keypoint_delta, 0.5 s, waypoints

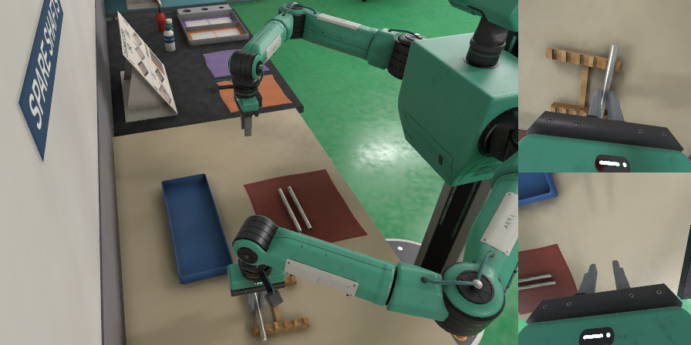R -37 738 1079, 0 100 0, -27 0 96, 30. L -3 821 529, 1 100 0, -98 1 -19, 11. Base. Camera 847, 0 65 76, 100 0 0

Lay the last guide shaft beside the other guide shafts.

R499500500501499500501499500 L510450540511500502489500498 B500500500
